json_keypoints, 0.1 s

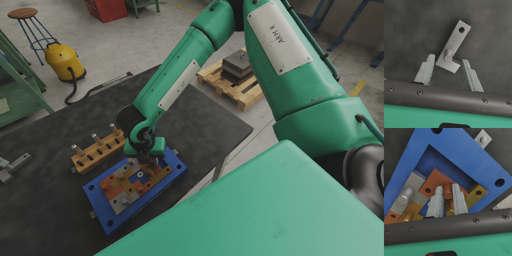R 403 -43 55, 0 1 -100, -50 -87 -1, 16. L 663 408 66, 0 0 -100, -69 -72 0, 45. Base. Camera 121 -36 572, 52 -31 -79, -50 -86 0
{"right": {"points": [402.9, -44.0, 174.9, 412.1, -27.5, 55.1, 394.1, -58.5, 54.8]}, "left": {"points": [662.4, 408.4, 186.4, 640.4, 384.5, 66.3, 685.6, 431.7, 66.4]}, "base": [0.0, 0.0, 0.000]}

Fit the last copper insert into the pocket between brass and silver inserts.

{"right": {"points": [402.6, -43.7, 175.7, 408.0, -33.8, 55.8, 397.8, -51.4, 55.6]}, "left": {"points": [662.0, 408.3, 183.6, 640.0, 384.5, 63.6, 685.2, 431.7, 63.7]}}
